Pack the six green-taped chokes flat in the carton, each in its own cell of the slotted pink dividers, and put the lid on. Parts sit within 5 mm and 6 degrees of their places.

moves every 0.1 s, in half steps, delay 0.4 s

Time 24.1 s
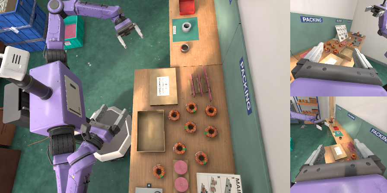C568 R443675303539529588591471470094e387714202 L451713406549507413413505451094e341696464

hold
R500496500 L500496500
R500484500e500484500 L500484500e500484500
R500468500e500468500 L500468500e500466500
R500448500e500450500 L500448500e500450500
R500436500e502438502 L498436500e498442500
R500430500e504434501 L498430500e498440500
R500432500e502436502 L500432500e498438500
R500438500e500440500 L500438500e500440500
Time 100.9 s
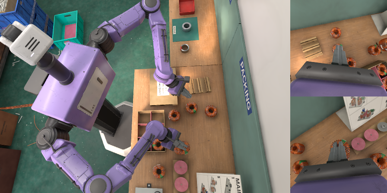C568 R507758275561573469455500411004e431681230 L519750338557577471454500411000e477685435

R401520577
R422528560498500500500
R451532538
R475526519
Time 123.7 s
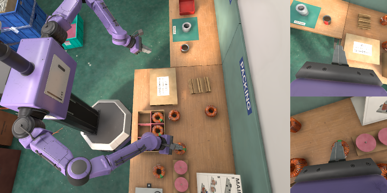C568 R505777275569572492488500401000e403694246 L467750415564577502503500400000e382685477

R500502500500498500508
hold
hold
hold
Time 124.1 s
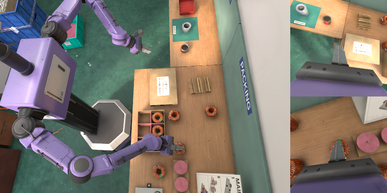C568 R505781275569572492489500401000e404696248 L467750414564577502503500400000e382685477

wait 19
R500500500
hold
hold
hold
hold
hold
hold
hold
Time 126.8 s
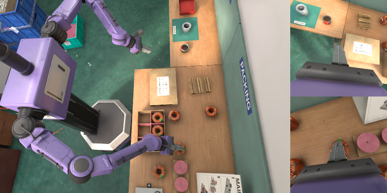C568 R505781275569572493489500401001e404697247 L467750414564577502503500400000e382685477

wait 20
R500486500
R500468500
R500432500
R498402502
R487392517
R473400538
R452426567
R436450590
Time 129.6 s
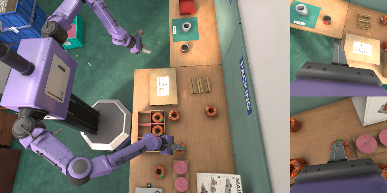C568 R506775275569572492489500401001e403694246 L467750414564577502503500400000e382685477

R421472605
R412482611
R403490609
R398494604e511496514
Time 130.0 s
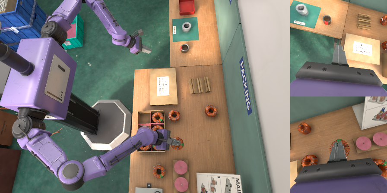C568 R501761281569572492489500401001e401685243 L467750414564577502503500400000e382685477

R389500596e511496516
R385502588
R379508579
R382512573
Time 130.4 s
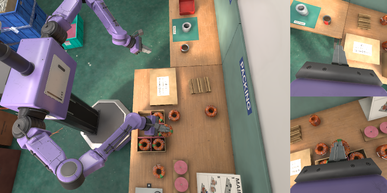C568 R487758299569572492489500401002e402681244 L467750415564577502503500400000e382685477

R398522559
R420530547
R451532528
R476526515
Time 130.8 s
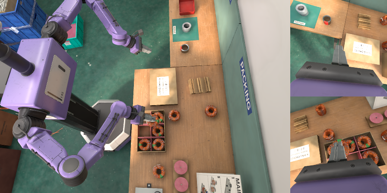C568 R471759311569572492489500401002e404680247 L467750414564577502503500400000e382686477

R491516504
hold
R498500500
hold
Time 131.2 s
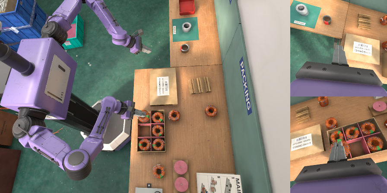C568 R456763319569572492489500401002e407682252 L467750415564577502503500400000e382686477

hold
R498508502
R500520500
R498538500
R500548500
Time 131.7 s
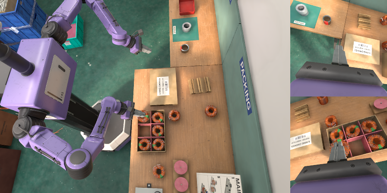C568 R455766320569572492489500401002e408683253 L467750414564577502503500400000e382686477

R498554500
R498552500
R498540500
R498528500
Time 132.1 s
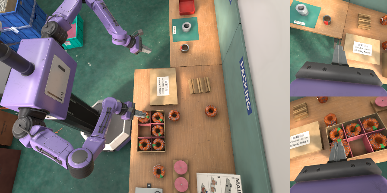C568 R455770320569572492489500401002e408685253 L467750414564577502503500400000e382686477

hold
hold
hold
hold
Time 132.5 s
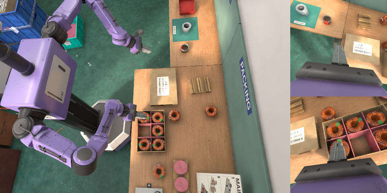C568 R456778320569572492489500401002e409690256 L467750414564577502503500400000e382686477

hold
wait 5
R498498500500500500495
hold
hold
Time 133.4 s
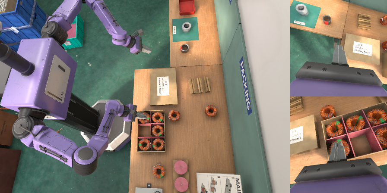C568 R455779320569572492489500401002e410691256 L467750414564577502503500400000e382686477

hold
hold
hold
R500486500
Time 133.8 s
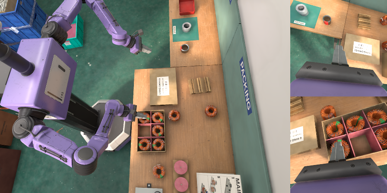C568 R455779320569572492489500401000e410691256 L467750414564577502503500400000e382686477

R500470498
R503446493
R507430482500502500500
R517430452500508500500
R527440419500514500500
R535460391500518500500
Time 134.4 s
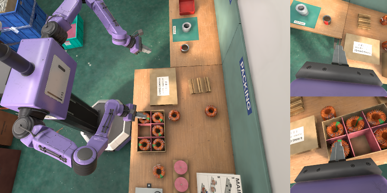C568 R455777320569572492489500401000e409690256 L467750415564577502503500400000e382686477

R540476376500518500500
R539488368500520500500
R532494365500520498500
R524498363500520498500
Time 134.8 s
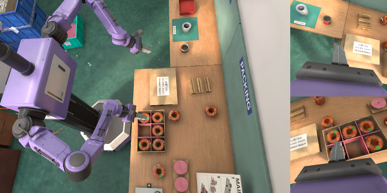C568 R458767314569572490486500401000e406683249 L467750415564577502503500400000e382686477

R515500362500520500500
R507504362500520500500
R499506362500520500500
R493512363500522500500
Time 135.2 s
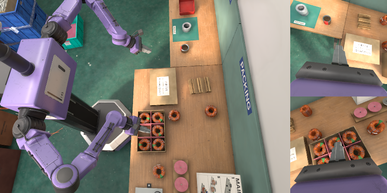C568 R464764293567572483476500403000e396681237 L467750414564577502503500400000e382686477

R490516367500522500500
R491524392500518500500
R492530420
R495530454
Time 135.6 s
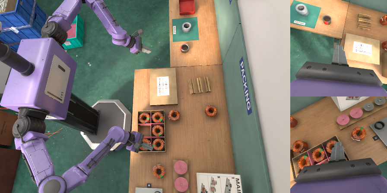C568 R466764274565572477466500406000e385682228 L467750414564577502503500400000e382686477

R498524478
R499516494
hold
hold
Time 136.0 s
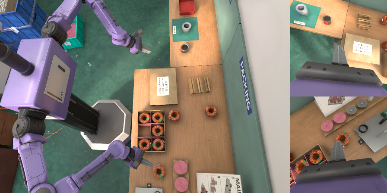C568 R464767252562572470456500410000e376684223 L467750414564576502503500400000e382686477

hold
hold
R509502494
R522506487
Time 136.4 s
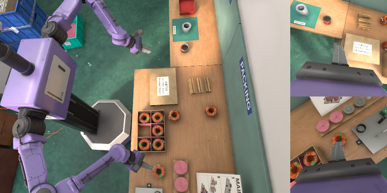C568 R464771249562572469455500411000e375685222 L467750414564577502503500400000e382686477

R541514480
R554522473500498500500
R552526475
R543528479
R526528487
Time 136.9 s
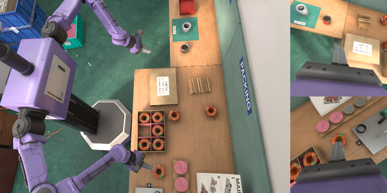C568 R465771249562572469455500411000e376685223 L467750414564577502503500400000e382686477

R513530493
R504528497
R502522500
R502514500
